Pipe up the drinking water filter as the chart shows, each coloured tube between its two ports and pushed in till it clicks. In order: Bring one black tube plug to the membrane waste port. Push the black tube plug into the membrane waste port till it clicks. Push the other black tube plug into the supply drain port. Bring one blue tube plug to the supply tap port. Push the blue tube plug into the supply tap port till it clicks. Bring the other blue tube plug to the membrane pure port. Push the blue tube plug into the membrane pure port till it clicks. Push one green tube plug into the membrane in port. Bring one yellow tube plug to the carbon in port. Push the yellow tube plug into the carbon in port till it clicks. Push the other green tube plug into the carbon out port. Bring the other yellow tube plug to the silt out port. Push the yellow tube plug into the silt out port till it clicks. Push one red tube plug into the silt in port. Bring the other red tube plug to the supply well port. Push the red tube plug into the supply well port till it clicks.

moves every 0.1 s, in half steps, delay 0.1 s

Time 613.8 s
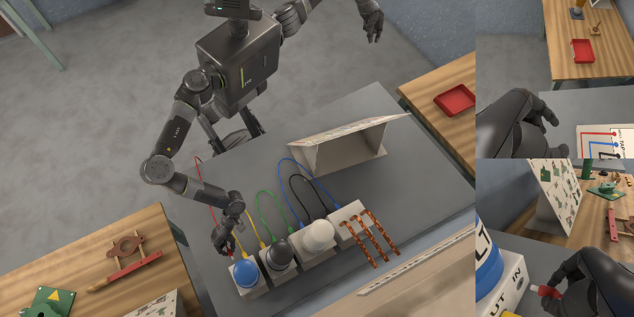C565 R478795290527584453410505457003t518534624i519559626m506545562r490543556l478542551e427711343 L626717475501571430426454452016t515475624i516431626m507457574r490460566l479461559e590716558

Rt505521492i501480492
hold
hold
hold
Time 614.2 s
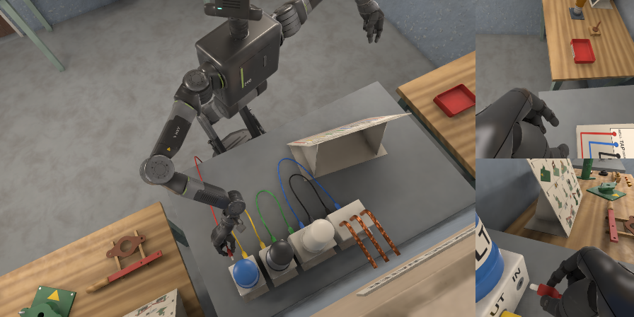C565 R478795290527584453410505457003t520534624i520559626m506545562r490543556l478542551e427711343 L626717475501571430426454452016t515475624i516431626m507457574r490460566l479461559e590716558

hold
hold
hold
hold
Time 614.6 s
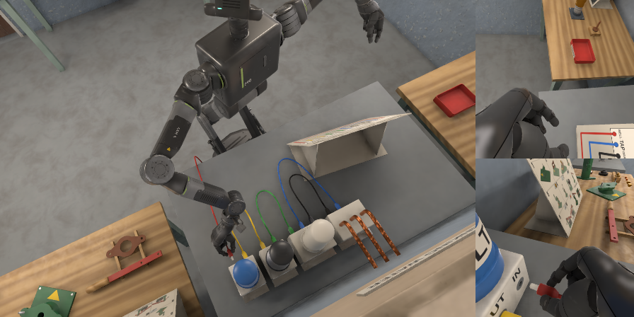C565 R478795290527584453410505457003t520534624i520559626m506545562r490543556l478542551e427711343 L626717475501571430426454452016t515475624i516431626m507457574r490460566l479461559e590716558

hold
hold
hold
hold
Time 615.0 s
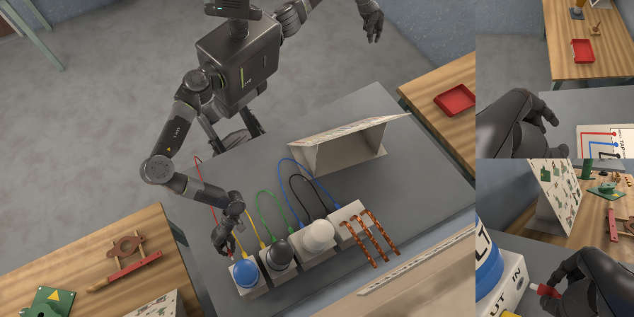C565 R478795290527584453410505457003t520534624i520559626m506545562r490543556l478542551e427711343 L626717475501571430426454452016t515475624i516431626m507457574r490460566l479461559e590716558

hold
hold
hold
hold
